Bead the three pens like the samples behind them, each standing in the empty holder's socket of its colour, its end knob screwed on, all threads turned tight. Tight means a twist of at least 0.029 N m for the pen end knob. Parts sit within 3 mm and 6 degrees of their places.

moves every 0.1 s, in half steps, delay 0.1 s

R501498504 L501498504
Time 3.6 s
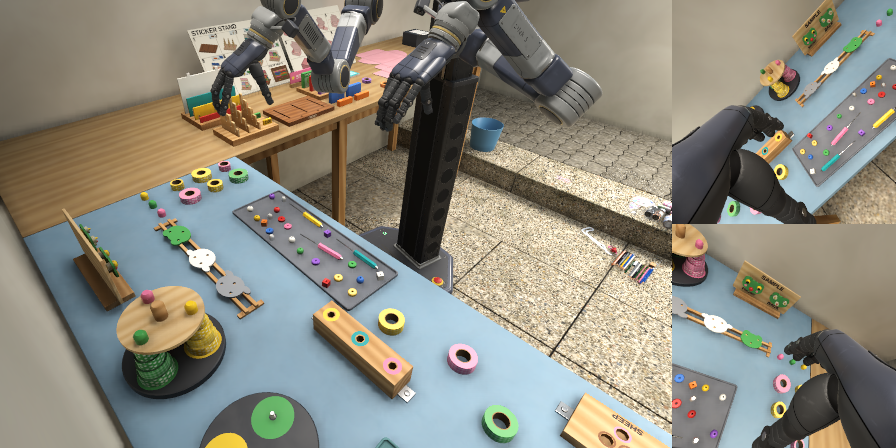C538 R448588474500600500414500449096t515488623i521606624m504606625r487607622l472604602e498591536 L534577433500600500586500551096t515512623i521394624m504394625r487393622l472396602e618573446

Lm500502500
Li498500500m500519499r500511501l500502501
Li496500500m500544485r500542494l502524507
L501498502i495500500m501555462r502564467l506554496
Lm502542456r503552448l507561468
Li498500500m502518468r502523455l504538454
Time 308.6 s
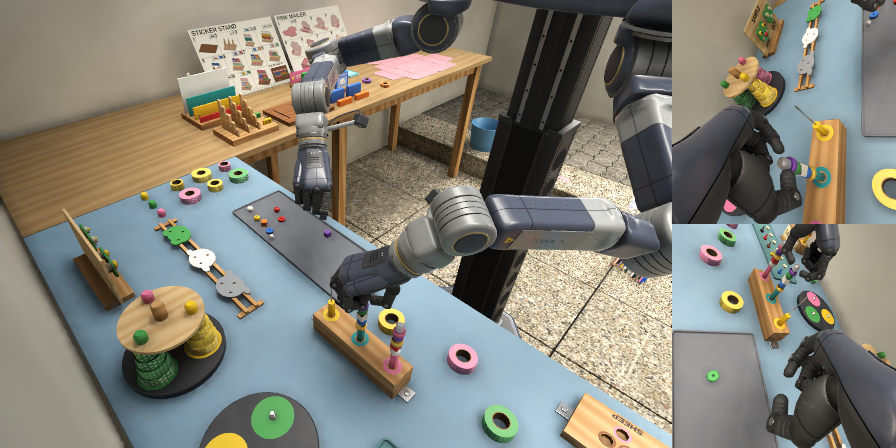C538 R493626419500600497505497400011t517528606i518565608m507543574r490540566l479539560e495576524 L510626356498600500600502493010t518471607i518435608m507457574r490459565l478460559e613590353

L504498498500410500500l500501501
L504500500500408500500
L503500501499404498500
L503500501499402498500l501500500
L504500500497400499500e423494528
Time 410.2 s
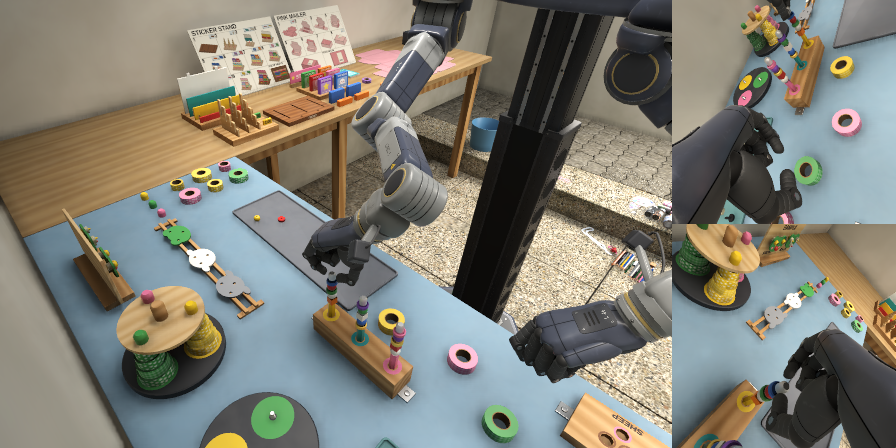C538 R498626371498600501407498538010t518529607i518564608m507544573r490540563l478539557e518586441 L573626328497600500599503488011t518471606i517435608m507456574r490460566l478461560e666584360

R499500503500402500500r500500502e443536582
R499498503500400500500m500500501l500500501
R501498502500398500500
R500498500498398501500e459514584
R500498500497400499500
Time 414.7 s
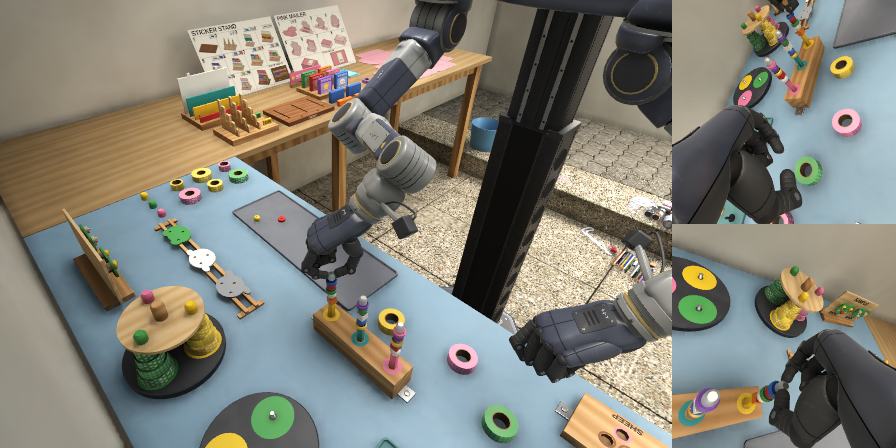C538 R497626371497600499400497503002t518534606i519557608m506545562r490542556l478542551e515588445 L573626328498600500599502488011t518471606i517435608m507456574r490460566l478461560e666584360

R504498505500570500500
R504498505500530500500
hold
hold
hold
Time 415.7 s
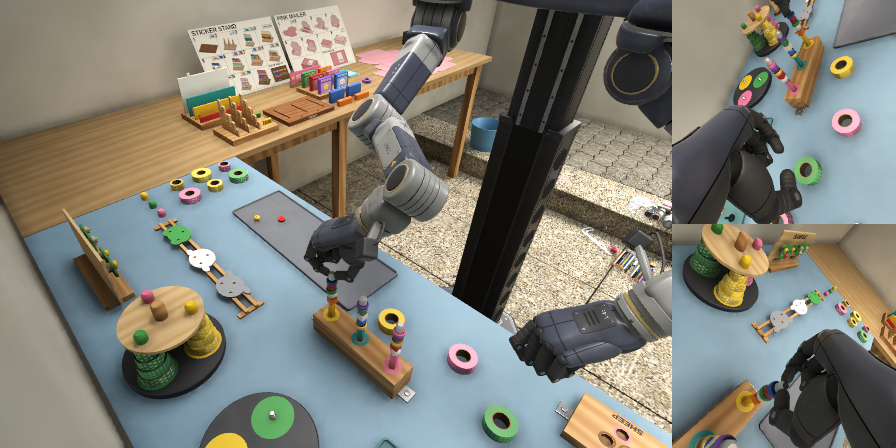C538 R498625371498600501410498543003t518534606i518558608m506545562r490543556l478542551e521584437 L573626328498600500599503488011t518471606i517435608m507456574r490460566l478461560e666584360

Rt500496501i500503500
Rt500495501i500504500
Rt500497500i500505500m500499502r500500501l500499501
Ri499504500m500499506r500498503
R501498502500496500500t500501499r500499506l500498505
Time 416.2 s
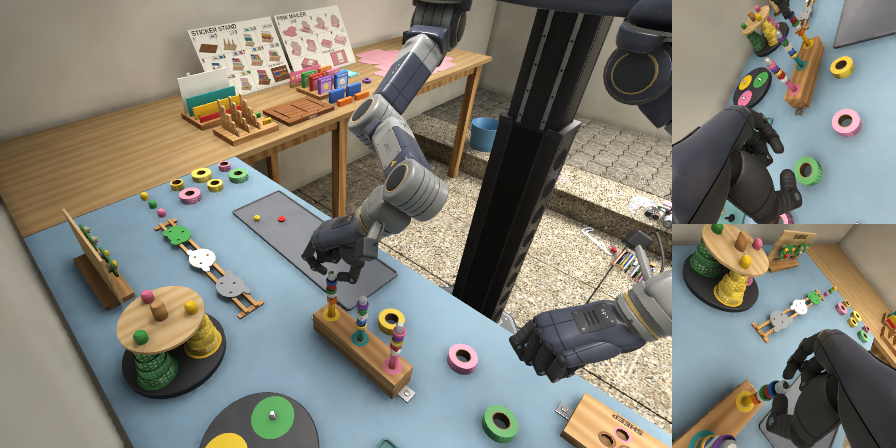C538 R498625372498600501410498543010t518529607i518564608m506544565r490541557l478541552e521584437 L573626328498600500599503488011t518471606i517435608m507456574r490460566l478461560e666584360

R499498503500464500500t500501500m500500506e475514528
R497500503500424500500m500500506r500500503
R495500504500406500500r500500502l501500502
R497498503500404500500m500500502r500500502e448530583
R499498503500404500500m500500502l500500502
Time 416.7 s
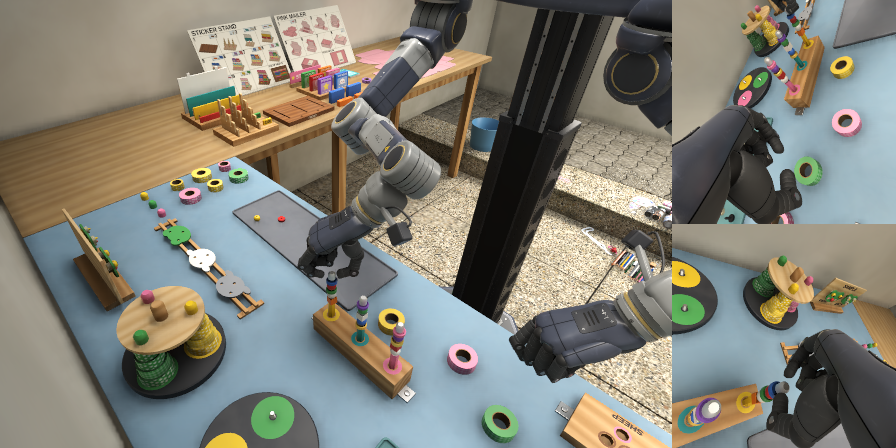C538 R497625371497600500402497479010t518530606i517565608m506544573r490540563l479539557e510591453 L573626329498600500599503488011t518471606i517435608m507456574r490460566l478461560e666584360

R500500500500404500500r500500502l500500502
R500498500500404500500r500500502e465508576
R500498500499404498500l500500502
R498498501499406498500
R498498501497408499500e473482535
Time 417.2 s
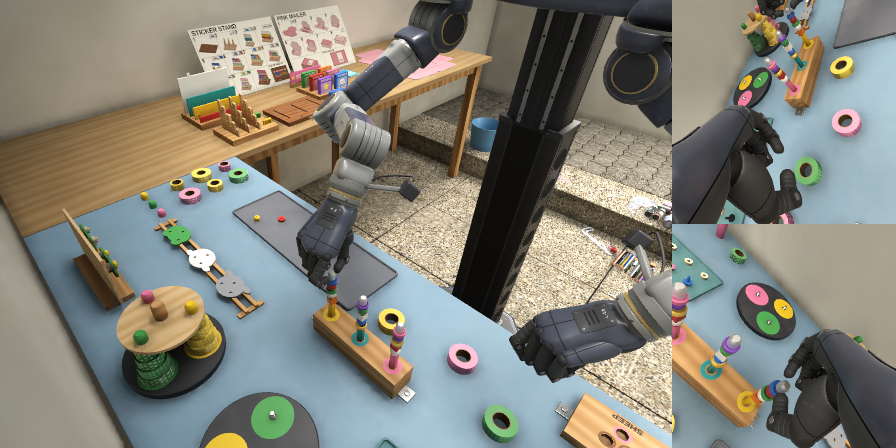C538 R497626371499600499458498409010t518530606i517565608m506544574r490540566l478539559e501593472 L573626329497600500599503488011t518471606i517435608m507456574r490460566l478461560e666584360

R498498501497410499500l501500500
R498498501499412498500
R499498498499412498500
R499496498500412500500
R500498500500412500500
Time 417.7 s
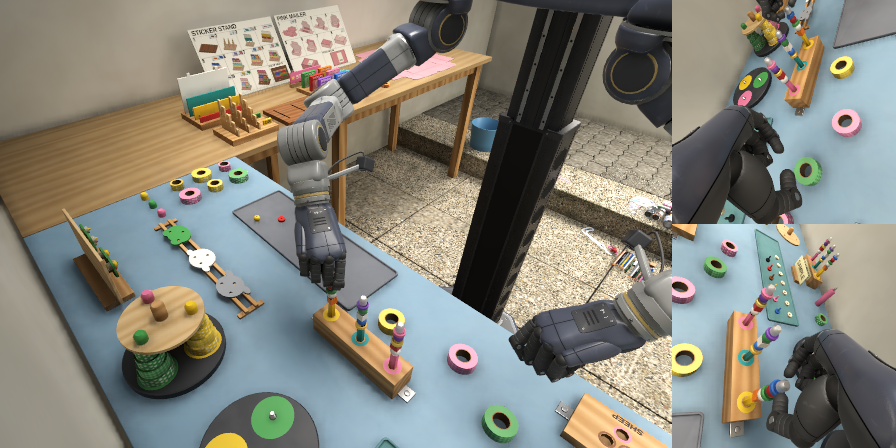C538 R497626370501600498541498409010t518530606i517565608m506544574r490540566l479539559e497585469 L573626329498600500599502488011t518471606i517435608m507456574r490460566l478461560e666584360

R503498501500412500500
R504498500498422501500
R504496500497456499500
hold
hold
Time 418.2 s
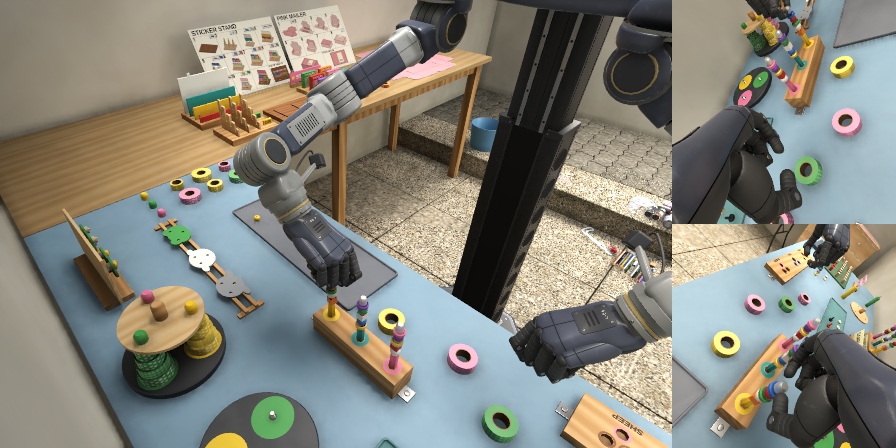C538 R498625369503600498582497442010t518530606i517565608m506544574r490540566l479539559e500577454 L573626328498600500599503488011t518471606i517435608m507456574r490460566l478461560e667584360

hold
hold
Rt500502500i500498500
Rt500505500i501495500
hold
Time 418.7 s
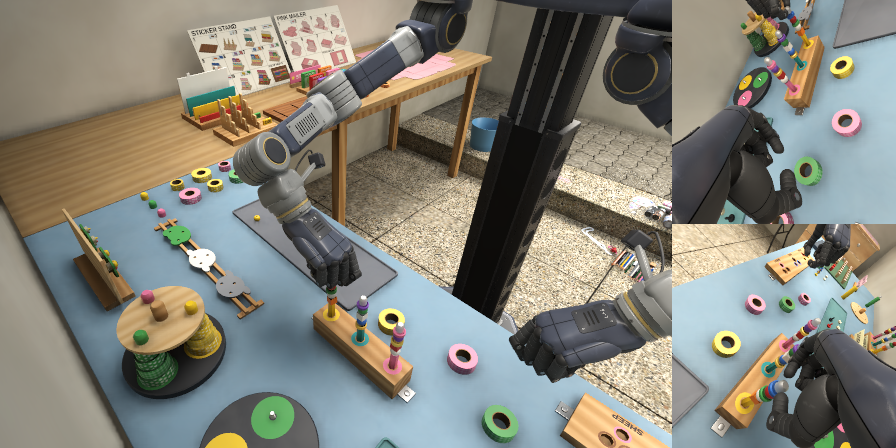C538 R498626370502600498581497442007t518531606i518563608m506544574r490540566l479539559e500577454 L573626328498600500599503488011t518471606i517435608m507456574r490460566l478461560e666584360

Ri501495500
Ri500495500
Rt500499500i500499500
Rt500499499i500498499m500500499
Rt500502498i500497498m500500497r500500497l500500497
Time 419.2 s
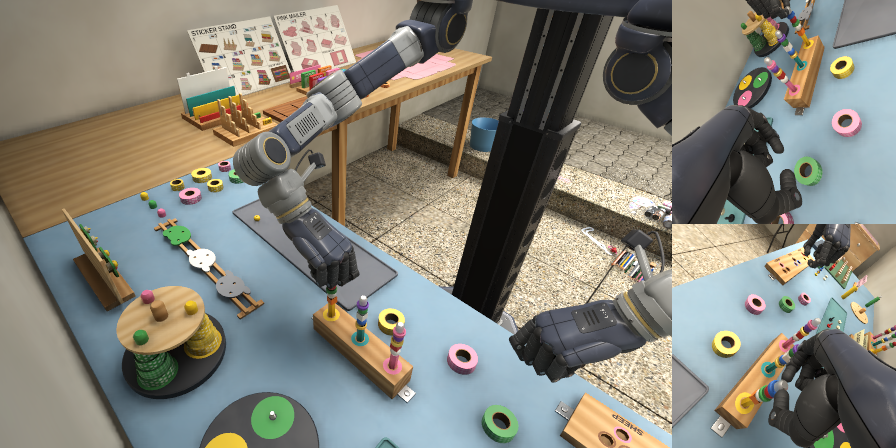C538 R498625370502600498581497442003t518533607i518559608m506544574r490540566l479539559e500577454 L573626329498600500599503488011t518471606i517435608m507456574r490460566l478461560e666584360

hold
R500500504501524502500t501505498i501496498m500500497
R498500505501560502500m500500497r500500497l501500498e480534565
R499498507500582500500m500500497l501501498
R501498508499588498500t500504499i500496499m500500497r500500497l501501498
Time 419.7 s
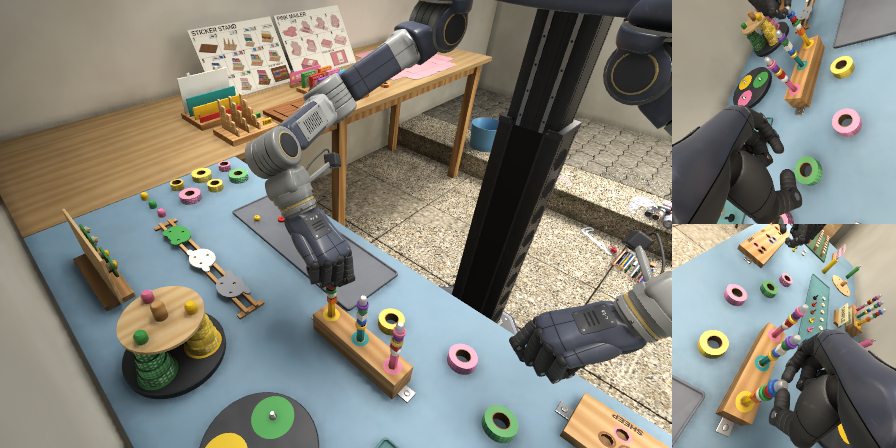C538 R497626370501600499553499415001t518534606i519557607m506544569r491540561l479540555e497583466 L573626329498600500599503488011t518471606i517435608m507456574r490460566l478461560e666584360

R502498506497590499500m500500497r499500497l500500498e512550549
R502498504498590501500m500500497l500500498
R501498502500590500500t501505498i501495498m500500497r500501497l500500498
R502500504500590500500
R502500504500592500500m500501498l500501498
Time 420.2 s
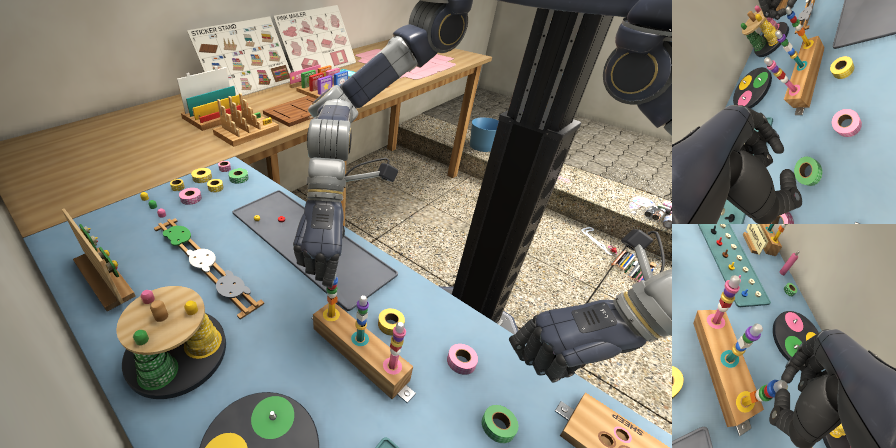C538 R497625371499600498471498404001t517534606i518557608m507544565r490541557l479540552e500593473 L573626329498600500599502488011t518471606i517435608m507456574r490460566l478461560e666584360

R500500504500594500500
R502500504500596500500r499501499
R502500506500598500500
R502500506503598501500e534480416
R502500504503598501500
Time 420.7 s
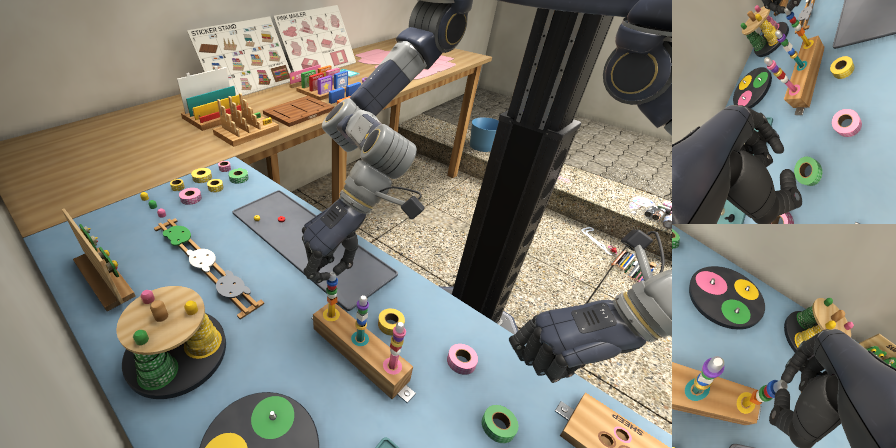C538 R497625371498600498407497465002t517534606i519557608m506545563r490542556l478541551e509594457 L573626329498600500599502488011t518471606i517435608m507456574r490460566l478461560e666584360

R502500504502598499500
R504500505502598499500
R506500504503592501500
R506498504500556500500
R504498505500518500500
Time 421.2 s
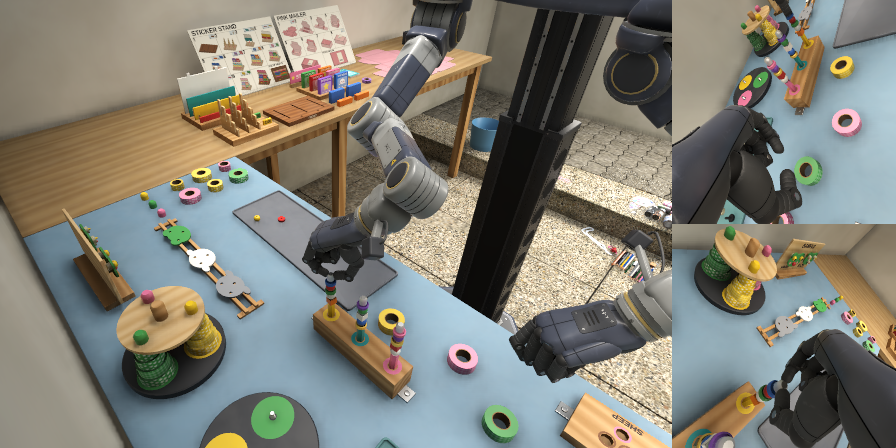C538 R498626371497600501410497543002t518534606i519557608m506545563r490542556l478541551e522585437 L573626328498600500599503488011t518471606i517435608m507456574r490460566l478461560e666584360

hold
hold
hold
hold
Rt500502499i500497499
